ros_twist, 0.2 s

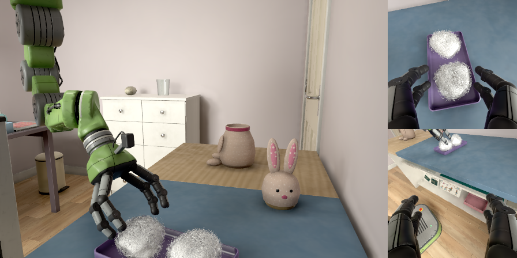R 303 -357 81, 51 64 -58, 76 -65 -5, 126, tips 18 -74 147, 18 74 147, -18 74 147, -18 -74 147. L 581 47 73, 65 -7 -76, -11 -99 0, 88, tips 18 51 147, 18 -53 147, -18 -53 147, -18 53 147. Base. Camera 928 -317 334, -51 84 -19, 85 52 -1

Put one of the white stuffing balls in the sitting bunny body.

right_twist: {linear: {x: 0.000, y: 0.000, z: 0.000}, angular: {x: 0.00, y: 0.00, z: 0.00}}
right_gripper: {position: 0.126}
right_thumb: {thumb_x: 0.000, thumb_y: 0.000, thumb_z: 0.000}
right_index: {index_x: 0.000, index_y: 0.000, index_z: 0.000}
right_middle: {middle_x: 0.000, middle_y: 0.000, middle_z: 0.000}
right_ring: {ring_x: 0.000, ring_y: 0.000, ring_z: 0.000}
left_twist: {linear: {x: 0.031, y: -0.012, z: -0.093}, angular: {x: -0.01, y: 0.00, z: 0.00}}
left_gripper: {position: 0.071}
left_thumb: {thumb_x: 0.000, thumb_y: -0.026, thumb_z: 0.000}
left_index: {index_x: 0.000, index_y: 0.042, index_z: 0.000}
left_middle: {middle_x: 0.000, middle_y: 0.043, middle_z: 0.000}
left_ring: {ring_x: 0.000, ring_y: -0.040, ring_z: 0.000}
cmd_vel: {linear: {x: 0.000, y: 0.000}, angular: {z: 0.00}}
